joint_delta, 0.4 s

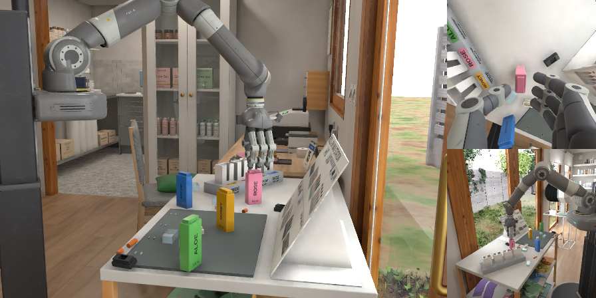R joints -7 53 -33 94 23 50 38, 623 -179 151, 0 -4 -100, -5 -100 4, 41, tips 0 -33 176, 30 31 178, 0 31 178, -30 31 178. Torso joints 892. Base. Camera -69 -1455 438, 41 90 -17, 91 -41 1

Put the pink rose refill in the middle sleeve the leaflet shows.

R516538524492526464492499t500500499i500500500m500500501r500501500 B500500500
